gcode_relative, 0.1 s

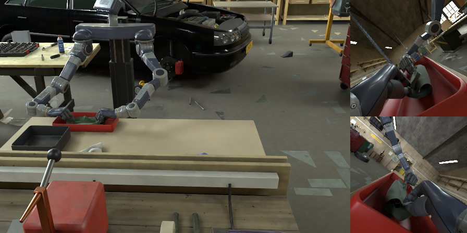R 558 -178 856, 3 64 -76, 0 76 65, 0, tips 14 41 125, 22 53 126, 5 51 127, -10 43 56, -22 42 51. L 558 -22 856, 1 -64 -77, 2 77 -64, 0, tips 7 -42 124, 18 -50 125, 7 -45 63, -11 -44 56, -22 -42 51. Base. Camera 2356 537 1744, -90 -5 -43, -5 100 -1

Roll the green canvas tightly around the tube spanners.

T1 G91 G1 X1.3 Y-0.3 Z-0.4
T2 M100 (thumb) -0.1 -2.6 -2.0
T2 M100 (index) 0.0 2.9 -1.9
